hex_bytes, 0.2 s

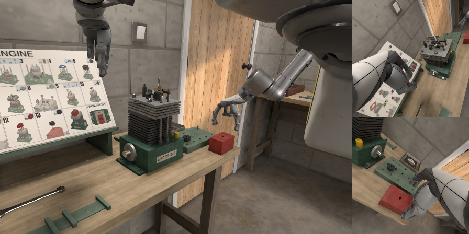R 231 309 932, 0 100 0, -73 0 69, 85, tips 10 0 134, 26 101 136, 7 102 135, -11 44 71. L -186 71 610, 0 100 0, 20 0 -98, 11, tips 15 -31 134, 17 -70 136, 7 -47 80, -11 -44 71. Base. Camera 422, 2 29 96, 100 -6 0

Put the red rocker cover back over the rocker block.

8547FD8CB8038027E42CC800800800800800800800800800800800800800800800800800800E30800800800800800800800800800800800800800800800
